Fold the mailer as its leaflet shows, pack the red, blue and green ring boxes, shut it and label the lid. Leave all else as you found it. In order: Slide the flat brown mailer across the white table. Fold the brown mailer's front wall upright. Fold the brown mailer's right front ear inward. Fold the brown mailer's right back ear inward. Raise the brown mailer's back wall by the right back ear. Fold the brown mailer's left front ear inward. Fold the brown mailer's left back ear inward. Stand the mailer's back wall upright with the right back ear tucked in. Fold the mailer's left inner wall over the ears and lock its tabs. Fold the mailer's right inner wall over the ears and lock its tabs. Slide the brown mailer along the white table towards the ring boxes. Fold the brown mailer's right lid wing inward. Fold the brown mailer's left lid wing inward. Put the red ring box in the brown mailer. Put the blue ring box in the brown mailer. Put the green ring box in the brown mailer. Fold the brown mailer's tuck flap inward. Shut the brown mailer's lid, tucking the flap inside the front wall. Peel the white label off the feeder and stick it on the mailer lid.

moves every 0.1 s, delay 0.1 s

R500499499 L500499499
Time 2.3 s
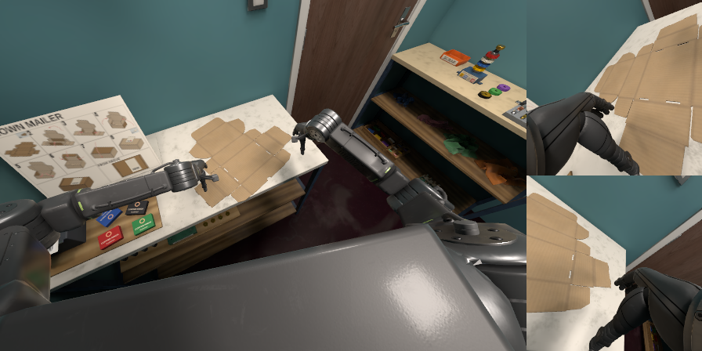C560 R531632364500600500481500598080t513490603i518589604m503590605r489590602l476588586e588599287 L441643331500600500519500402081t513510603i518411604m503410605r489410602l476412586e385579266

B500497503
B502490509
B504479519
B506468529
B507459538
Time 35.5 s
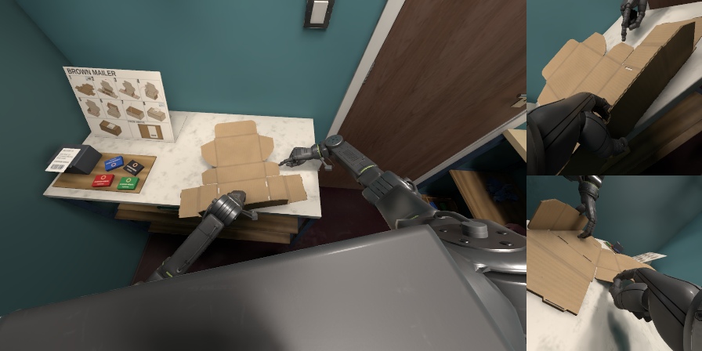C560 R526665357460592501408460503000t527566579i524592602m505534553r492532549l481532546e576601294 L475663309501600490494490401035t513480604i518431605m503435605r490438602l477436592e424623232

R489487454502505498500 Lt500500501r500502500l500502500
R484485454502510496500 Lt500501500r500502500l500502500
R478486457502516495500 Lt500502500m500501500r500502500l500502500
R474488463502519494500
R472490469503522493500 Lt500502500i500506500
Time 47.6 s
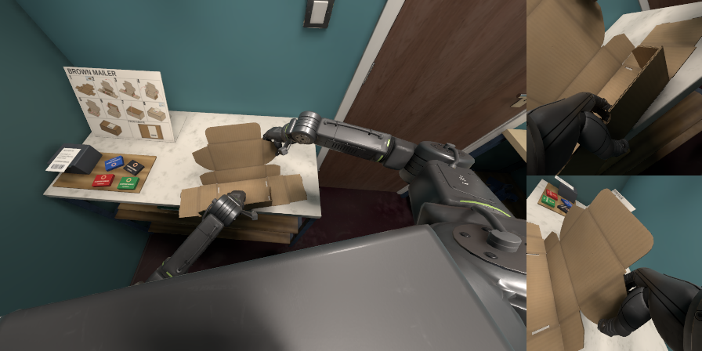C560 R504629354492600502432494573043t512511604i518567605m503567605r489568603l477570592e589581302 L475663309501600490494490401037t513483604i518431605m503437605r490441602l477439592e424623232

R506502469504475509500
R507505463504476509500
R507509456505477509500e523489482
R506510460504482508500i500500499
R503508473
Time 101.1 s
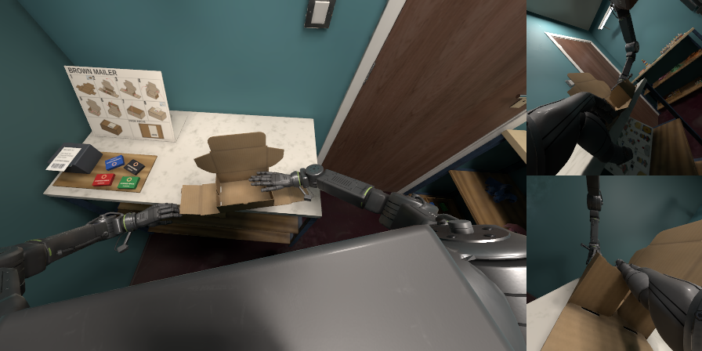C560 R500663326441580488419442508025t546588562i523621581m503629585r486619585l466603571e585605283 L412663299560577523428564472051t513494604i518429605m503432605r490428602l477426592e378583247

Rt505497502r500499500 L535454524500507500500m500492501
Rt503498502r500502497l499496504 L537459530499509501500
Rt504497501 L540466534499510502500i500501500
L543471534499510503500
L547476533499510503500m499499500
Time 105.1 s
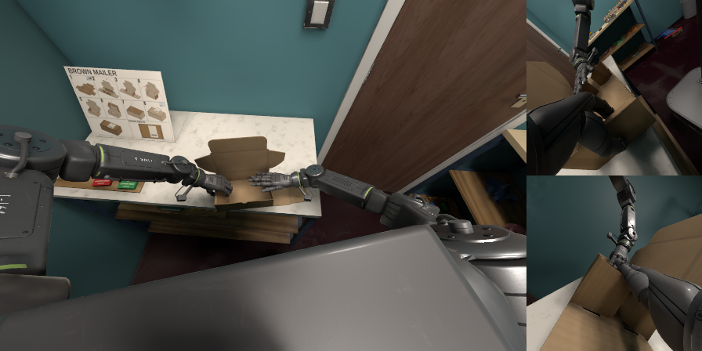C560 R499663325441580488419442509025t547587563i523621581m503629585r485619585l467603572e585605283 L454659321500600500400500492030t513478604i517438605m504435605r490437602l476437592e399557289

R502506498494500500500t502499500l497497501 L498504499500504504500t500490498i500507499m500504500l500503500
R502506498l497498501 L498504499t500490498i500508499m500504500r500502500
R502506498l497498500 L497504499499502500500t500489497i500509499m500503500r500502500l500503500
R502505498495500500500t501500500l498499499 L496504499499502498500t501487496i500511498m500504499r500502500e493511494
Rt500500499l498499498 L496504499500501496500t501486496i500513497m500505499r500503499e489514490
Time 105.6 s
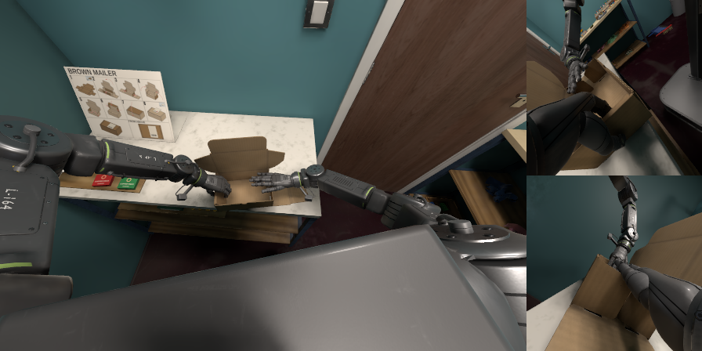C560 R500662325441580486419442510026t548586563i523621581m503629585r486619586l466603572e585605283 L453660321495600500400495497023t513474603i517439605m504439605r490440602l476440592e401556291

Rl498500498 L496503499500501495500i500514497e486516487
Rt501500500l498500498 L496503499500500494500t500485495i500514497r500503499l501501500e486516486
Rt499500501l499501497 L495503499500500494500e487517487
Rt498501501l499499499 L496503499500500494500t500484494i500515496m500506498r500502500e488516487
R499503499 L496503499500500494500
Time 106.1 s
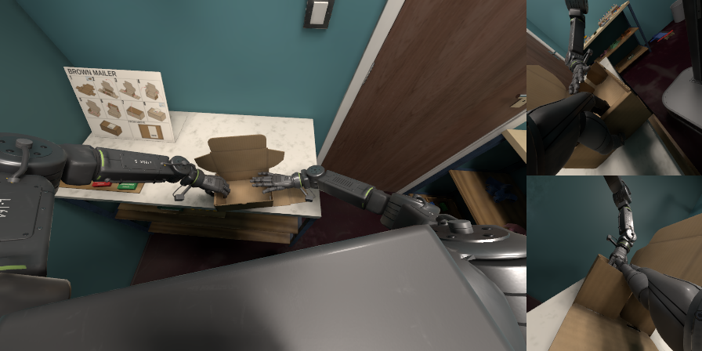C560 R500663324441579484419442512026t549586562i523621581m503629585r485619585l465605567e585605282 L452660320502600500400502498020t514472603i518440605m504440605r490442602l477442592e396561287

Rt499500501l500498503 L496503499500500495500t500483493i499517495
Rt499500501l500498504 L497503499500500496500t500483493i499518495m500507498r500504499
Rt501499500
Rt499500500l500498504 Lt501481492i500520494m500509497l500501500
Rt502499500l500498504 Lt501480492i500520494m500509497r500504499l500502500
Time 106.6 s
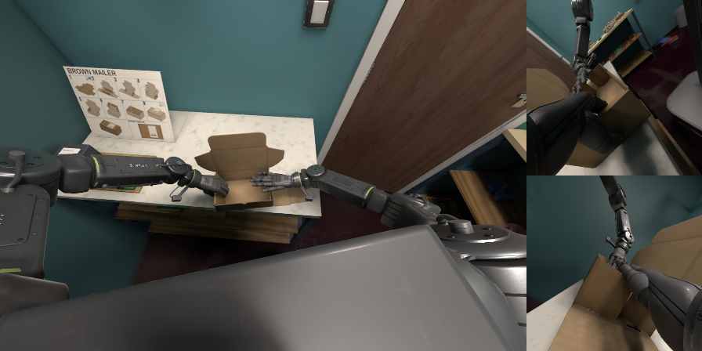C560 R500663324441579483419442512025t546587563i523621581m503629585r486619585l465604568e585605282 L452660320508600499400508498017t513470602i517441605m504441605r489442602l477443592e393564283

Rt502499500 L499502499t501479491i500520493
Rt501499500l500497504
Rl500497504 Lt502478490i500518494m500506498r500502500l500502500
Rl500497504 Lt502479490m500505499l500502500
Rl500498503 Lt502479490i499516494r500502500l500502500
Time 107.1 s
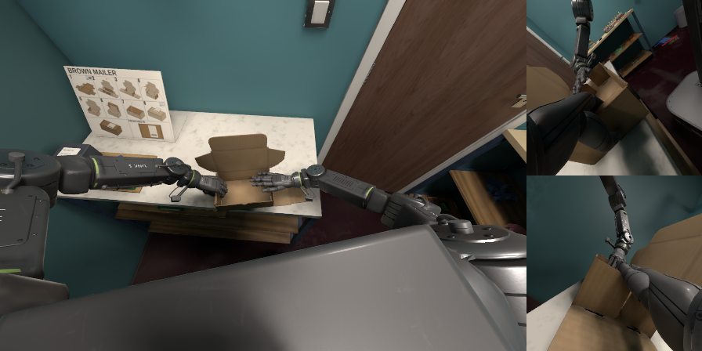C560 R500663324441579484419442512025t545587562i523621581m503629585r485619585l466604570e586605282 L452660320508600500400508498005t513465601i518449603m504448602r490446601l477445592e394564283

Rt502500501l500497504 Lt502477488i498518492m500506498r500502500l500502500
L503501500500496499500l500503500
Rr500499500 L504501500500491498500i499518493r500502500
Rr500502497 L504499501t503477489
Rl499497504 L503498500
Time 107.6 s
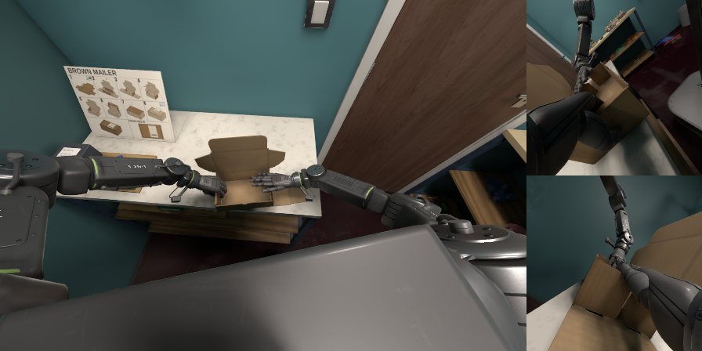C560 R500662324441579484419442511025t547587563i523621581m503629585r485619585l467604571e586605283 L452660320509600500400509496004t513465601i518449604m504449603r490448601l477448592e393565283

Rl498497503 L503497500i497515493m500505498r500502500l500502499
L502496500
R501505500497501499500l498494506 L501495500r501503499
Rl498496503 L501495501r501504499
L500496501501499499500l501502500
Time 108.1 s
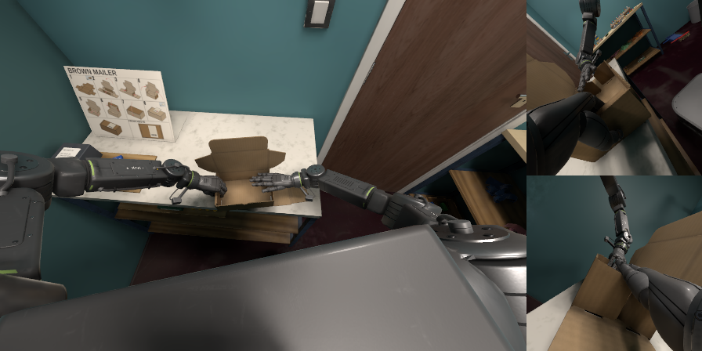C560 R500662325441579485419442511025t547587563i523621581m503629585r486619586l467603572e586605283 L452659320510600500401510490004t512466602i517450604m504449603r489449602l477448592e392564282

Rl497498501 Lt503477488
Rl497498501
Rl497498500
Rl497498500
Rl497498500
Rl497498500
Rl498498500
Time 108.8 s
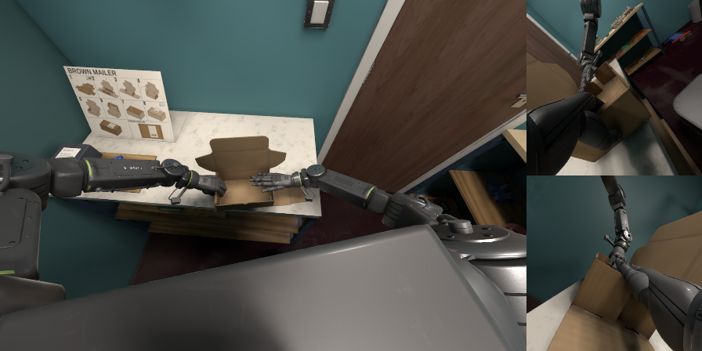C560 R500662325441580486419442511025t547587563i523621581m503629585r486619585l467603572e586605282 L452658320510599501401510490004t512466602i517450604m503449603r490449602l477448592e391564281

Rl498498499 Lm500505498r500505498l501503499
Rl498499499
Rl498497500
Rl498501497 L500499501
Rl499499500
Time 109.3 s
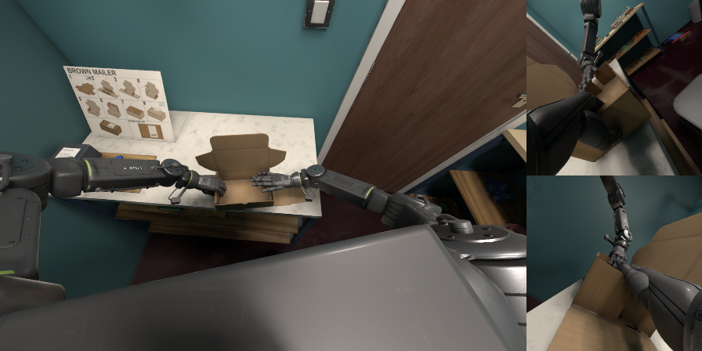C560 R500663324442580484419443512025t546587563i523621581m503629585r486619585l466603570e586605282 L452658320510599501401510490004t512466602i517450604m503449603r489449602l477448592e391564281

Lt503478489
Rl500499503
hold
hold
Rt501500500l500498504
Rl500497504 L501501499500501500500t503482492i500513495m501503499
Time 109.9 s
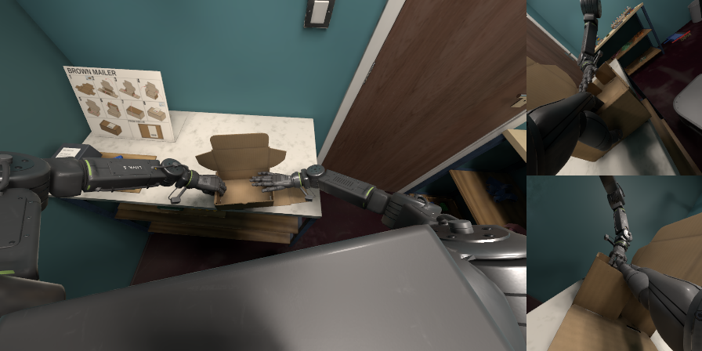C560 R500663324442580484419443512025t546587563i523621581m503629585r486619585l466605569e586605282 L451658320510599501401510490004t512466602i517450604m503449603r489449602l477448592e391563281

Rr500499500 L501505499500503501500t503484493i500512495
Rt501500500r500502497l499497503 L501509499500505501500t502486494i500511496m500502499
Rl499496504 L502512499500506501500t502487495i500510496
Rl499496505 L502512499500506501500l500501500
Rt499500500l499496504 L501514499t501488495m500501500
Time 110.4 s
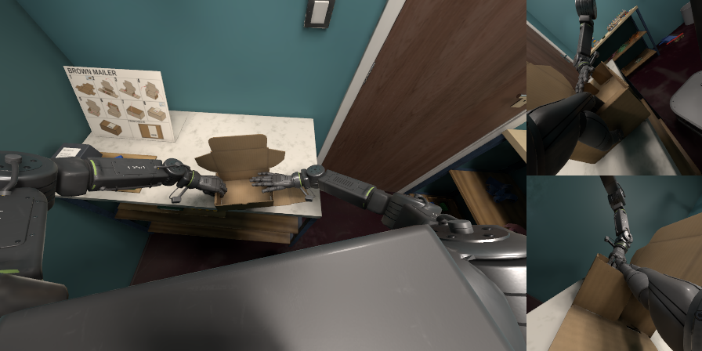C560 R500663324442580484419443512025t548587562i523621581m503629585r486618586l467603570e586605282 L452660320509600500401509494005t513467603i518450604m504449603r490450601l477449591e392565282

Rl499497503 L501516499i499509497r500502499
Rl499497503 L500516499t501487495i499508497m500500501
R500505500499500500500t500500501 L500514499
R500506500500500500500t499500500 Lt501488496
R500507501501500501500t499500500 Lm500501499
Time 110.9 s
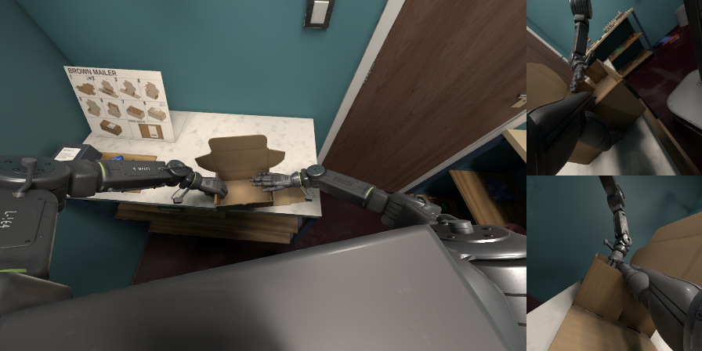C560 R500663325442580484419443512025t546587562i523621581m503629585r486619585l467602572e586605283 L452664321509600500400509497005t513467603i517450604m503449604r489451600l477450592e394568283

R500508501502500501500t501500500 Lt502484493i500507498r500499501
R500509501503500501500t501500500
R500510501504500500500t502499501
R500510500502500500500t504498501
R500509498499500500500l499499502
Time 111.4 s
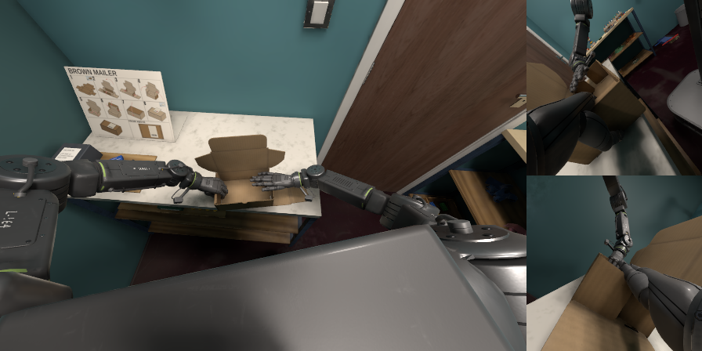C560 R500663326441580488419442509023t542589562i523621581m503629585r486619585l467601573e585606283 L452664321509600500400509497005t513467603i517450604m503449603r489450601l477450592e394568284

R500508496497500500500
R500508495495500500500t504497502
R500508495495500500500l498498502
Rt505497501
R499509496t507497501
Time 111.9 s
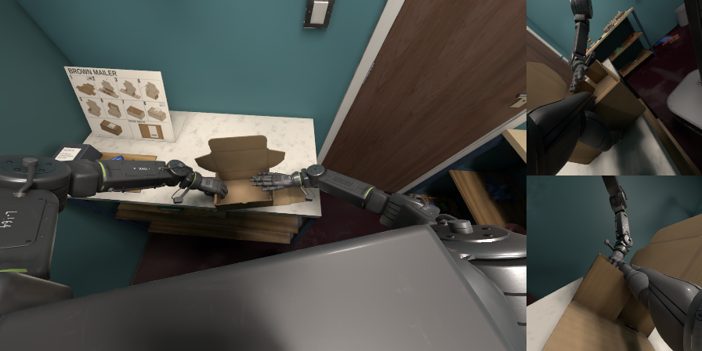C560 R501663326441580486419442509024t542589563i523621581m503629585r486619585l467604570e585605283 L452664321509600500400509497005t513467603i517450604m503449603r489450601l477450592e394568284

Rl498497503
Rt507497501l498497504
Rt507496501
Rl498496504
Rt507497500r500499500
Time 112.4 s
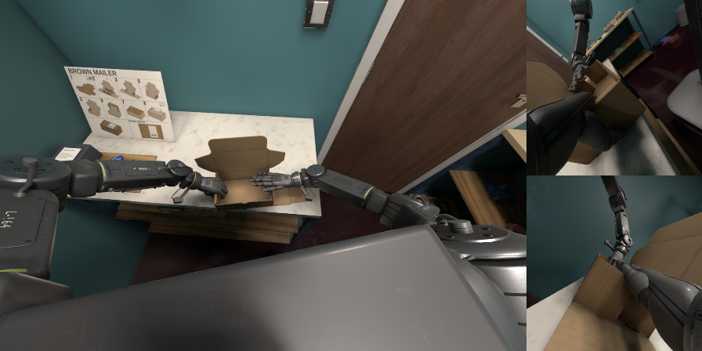C560 R500663325441580486419442510024t546588563i523621581m503629585r486619585l467605569e585605283 L452664321509600500400509497005t513467603i517450604m503449603r489450601l477450592e394568284

Rr499502497l497495505
Rt506497501
Rt505497501
R500507497
R500495497r500503496
R502482497499501500500t506497501
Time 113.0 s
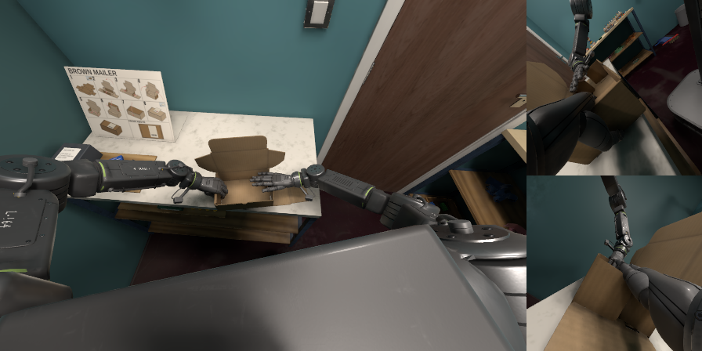C560 R500663325441580486419442510025t547587562i523621581m503629585r485619586l466603572e585605283 L452664321509600500400509497005t513467603i517450604m503449603r489450601l477450592e394568284

R513472498500502499500l499498503e526482496
R528466499503504499500t499500500l501500500e536474492
R546470499506505498500t496502499l502502498e543468485
R559476499508506497500t495503499l502502497
R566480500509507496500l501503497 L500506498
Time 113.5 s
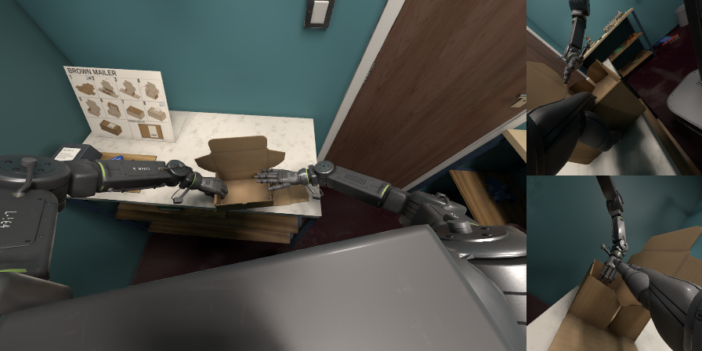C560 R507654324442581489418444512027t550585563i523621581m503629585r485619585l465601574e595599280 L452664321509600500400509497005t513467603i517450604m503449603r489450601l477450592e394568283

R569482501509507496500t498501500 L500505498
R570487501509506497500e533472470 L500503498
R570494502508504499500e522484469 L501502499
R568509503506501502500r500499500e507504472
R562520504504499505500r500502497e493520480
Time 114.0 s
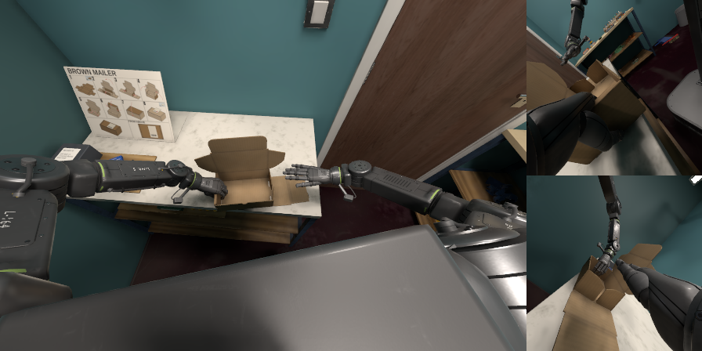C560 R534648325446584504417446512025t547587562i523621581m503629585r485619585l466604571e610587269 L451664320509600500400509497005t513467603i517450604m503449603r489450601l477450592e394568283

R544521503e489522489 L500502498i500508497r500501500
R525514501 Lt502483493i500510497m500502500
hold
Lr500502500
hold
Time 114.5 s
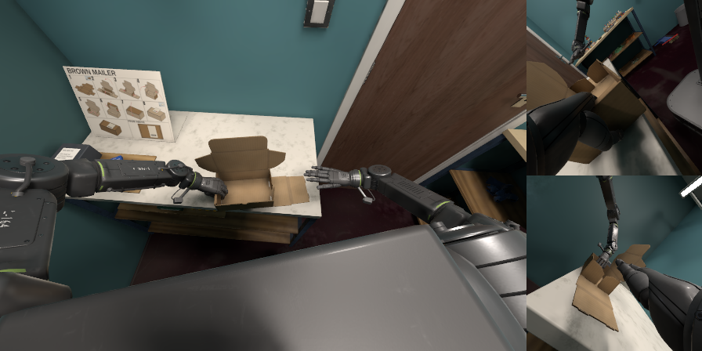C560 R550653326442581506419442509025t547587562i523621581m503629585r486619586l466604571e608592263 L452663320509600500400509497005t513467603i518450605m503449604r489450602l477450592e394567282

hold
Lr501503499 B500499500
B498490500
B494476500
B491462500
B490457500
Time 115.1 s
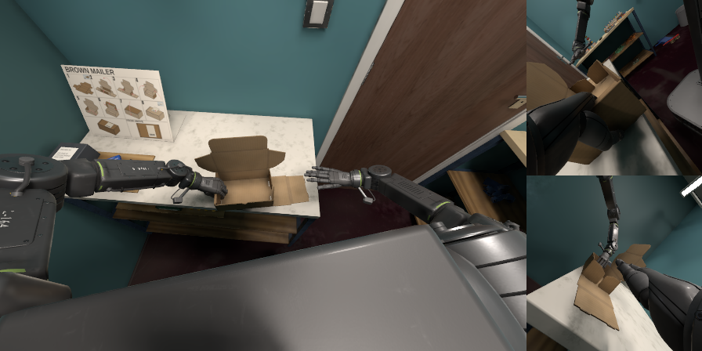C560 R551653326443582506419442509025t547587562i523621581m503629585r486619586l466604571e611592263 L453663320509600500400509497005t513467603i518450605m503450604r490451602l477450592e397567282

B491461500
B494474500
hold
hold
hold
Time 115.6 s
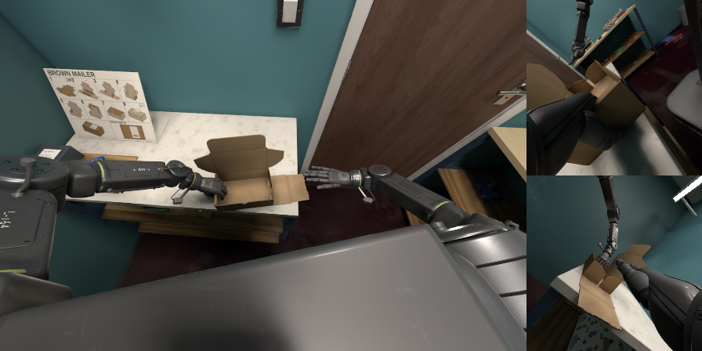C560 R548654326442581506420441509025t547587562i523621581m503629585r486619586l466604571e605592263 L450663320508600500400508497005t513467603i518450605m503450604r490451602l477450592e390568282

hold
hold
Lt502483493i499512495m500504498r500502499
hold
hold
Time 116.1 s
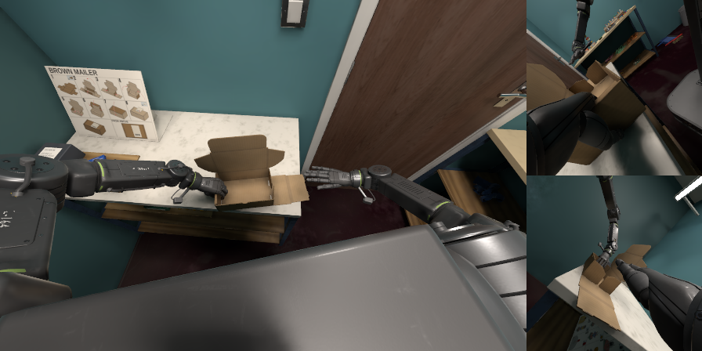C560 R550653326442581506419442509025t547587562i523621581m503629585r486619586l466604571e608592263 L452663320509600500400509497005t514467603i518450605m503450604r490451602l477450592e394567283

hold
Rt501499500i500499501r500502498 L499500499
Rt513488507i499494507m500496504
Rt519465522i497486513m500487511r501495504l501498502
Rt506440536i496474520m500474517r502487511l504494507
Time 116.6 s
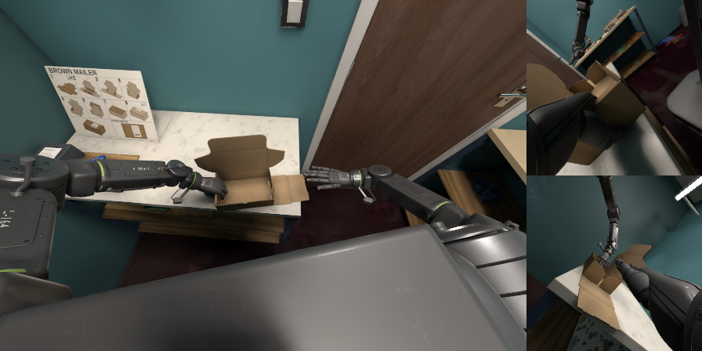C560 R550653326442581506419442509026t549585564i522619583m503628586r486620585l466604571e608592263 L452663320509600500400509497005t514467603i518450605m503450604r490451602l477450592e394567283

Rt472424537i496474517m500471515r503478514l507491509
Rt453432523i498482510m500474509r503481511l509487512
Rt460456507r502485507
Rt479478498m500492501r501490504
Rt490491497
